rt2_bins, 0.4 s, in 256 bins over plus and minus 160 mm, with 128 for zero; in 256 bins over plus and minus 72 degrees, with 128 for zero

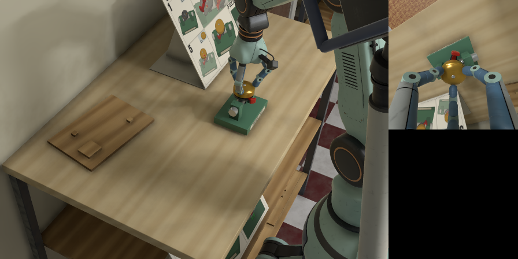R 305 -211 114, 0 0 -100, 86 50 0, 42, tips 0 -29 147, 26 14 147, -25 14 147. Base. Camera 2 884 1031, 27 -67 -70, -92 -40 3

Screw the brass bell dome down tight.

0 126 128 129 128 128 36 180 128 128 128 128 128 128 128 128 128 128 128 128
